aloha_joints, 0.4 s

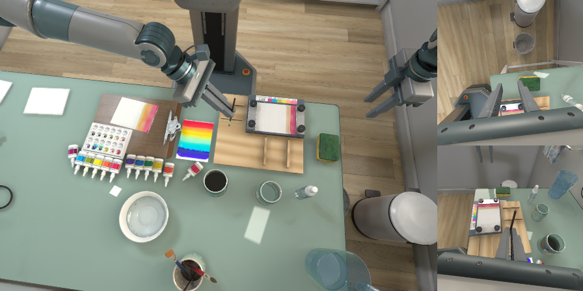R joints 106 21 -100 109 -86 40 14, 567 135 192, 15 65 -74, 97 -23 -1, 5. L joints 132 77 -122 103 -79 97 -64, 496 544 177, 0 0 -100, 100 4 0, 40. Torso joints 555. Base. Camera 863 145 770, -31 -5 -95, -12 99 -1
[2.307, 1.338, -2.131, 1.796, -1.382, 1.690, -1.112, 0.31, 1.853, 0.374, -1.747, 1.905, -1.498, 0.696, 0.241, 0.04, 0.555, 0.000, 0.000, 0.000]

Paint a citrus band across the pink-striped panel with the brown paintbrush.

[2.307, 1.338, -2.131, 1.797, -1.382, 1.689, -1.112, 0.31, 1.776, 0.084, -1.667, 1.646, -1.394, 0.707, 0.031, 0.00, 0.555, 0.000, 0.000, 0.000]
